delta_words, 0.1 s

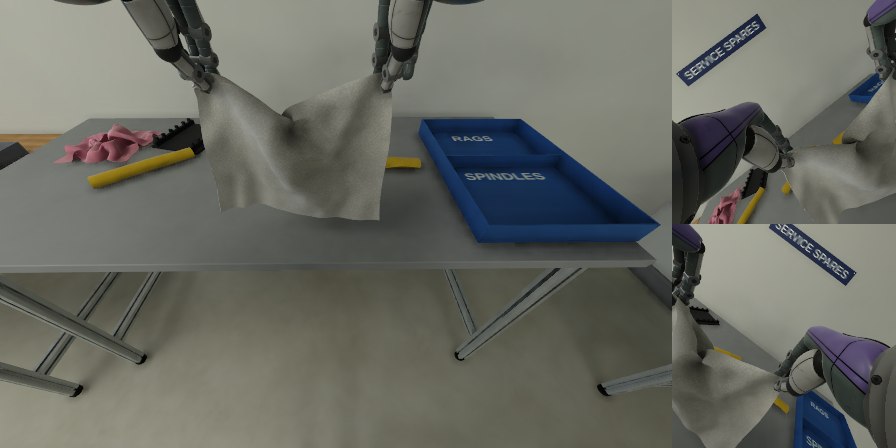R 57 77 318, -7 91 41, -15 -42 89, 0, tips 15 36 125, 22 50 126, 4 50 126, -13 47 122. L -152 77 320, 7 91 41, -16 42 -89, 0, tips 15 -36 125, 21 -51 126, 4 -49 127, -12 -47 122. Base. Head 0 46. Camera 1239, 0 72 70, 100 0 0

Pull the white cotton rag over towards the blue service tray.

R right 0t501513496i499492497m500495498r500500500 L right 0t501486496i499507497m500506497r500499500 B497478500 E500499
